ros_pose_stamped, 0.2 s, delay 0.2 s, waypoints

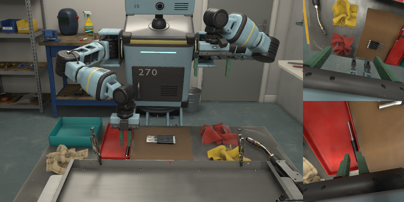R 514 -122 50, 0 0 -100, 1 100 0, 19. L 449 210 329, 0 0 -100, 0 -100 0, 110. Base. Camera 1607 13 659, -93 -3 -36, -3 100 1
right_pose: {position: {x: 0.5144, y: -0.1222, z: 0.0500}, orientation: {x: 0.006, y: 1.000, z: 0.000, w: 0.002}}
right_gripper: {position: 0.0187}
left_pose: {position: {x: 0.4494, y: 0.2102, z: 0.3292}, orientation: {x: -1.000, y: 0.000, z: -0.001, w: 0.002}}
left_gripper: {position: 0.1100}
base: {forward: 0.0000, left: 0.0000, turn_left: 0.000}

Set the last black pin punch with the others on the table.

right_pose: {position: {x: 0.5145, y: -0.1262, z: 0.0297}, orientation: {x: -0.006, y: 1.000, z: 0.000, w: 0.002}}
left_pose: {position: {x: 0.4493, y: 0.2110, z: 0.3299}, orientation: {x: -1.000, y: 0.000, z: -0.001, w: 0.000}}
base: {forward: 0.0002, left: 0.0005, turn_left: 0.000}
